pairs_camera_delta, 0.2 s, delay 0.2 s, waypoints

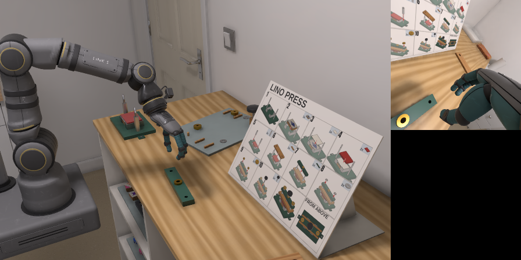R -55 57 1190, 7 90 42, 61 30 -73, 38, tips 13 14 104, 20 64 105, 6 65 105. Base. Camera 1652, -7 -90 -43

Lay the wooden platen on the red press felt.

position x=+0 y=+1 z=-1 rotation rx=+0.1 ry=-0.5 rz=-0.2 grip=+1 thumb thumb_x=+0 thumb_y=+0 thumb_z=+1 index index_x=+0 index_y=+0 index_z=+0 middle middle_x=+0 middle_y=+0 middle_z=+0 | base forward=-23 left=-61 turn_left=+0.2
